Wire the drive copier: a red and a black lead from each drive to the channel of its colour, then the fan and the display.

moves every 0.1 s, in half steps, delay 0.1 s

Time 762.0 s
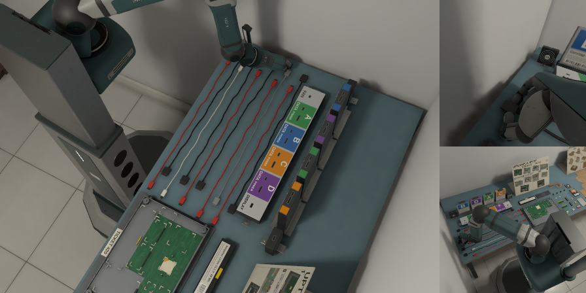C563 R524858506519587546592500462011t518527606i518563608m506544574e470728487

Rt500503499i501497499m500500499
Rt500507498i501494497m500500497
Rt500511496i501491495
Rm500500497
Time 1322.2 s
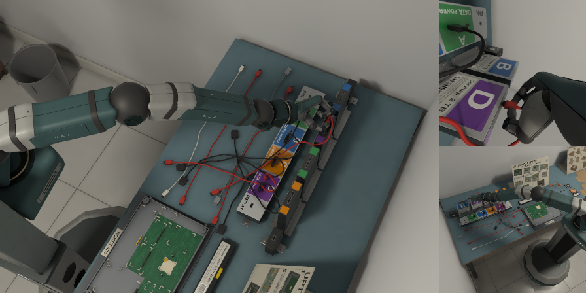C563 R556816422575554462550492586001t517536605i518559607m507545563e431741399

R502510499502502499500t504515492i502488494
R502512499t505516491i503487493
R500514500502502499500
R500516500503502501500
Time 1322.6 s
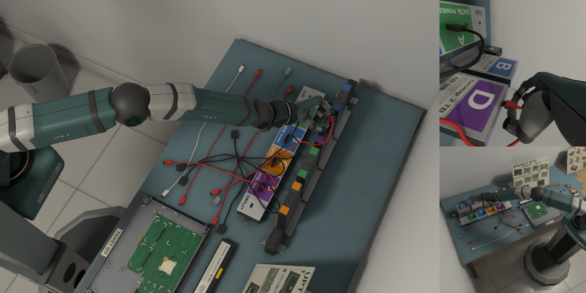C563 R557815422576553462550490586000t518537605i526559608m507545563e431741399

R498518501501500502500t501516492i495486491
R493516500
hold
hold
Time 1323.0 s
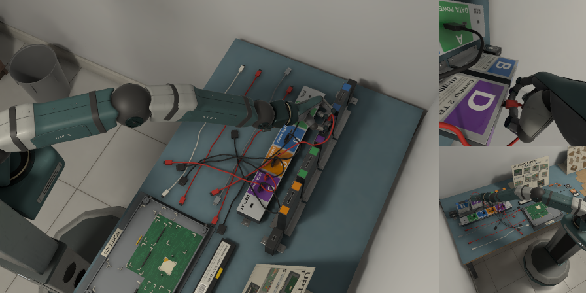C563 R557816422575554462551489585000t515540604i525560608m507545563e431742399

hold
hold
Ri496485490
Rt505511495i496486492m500500499
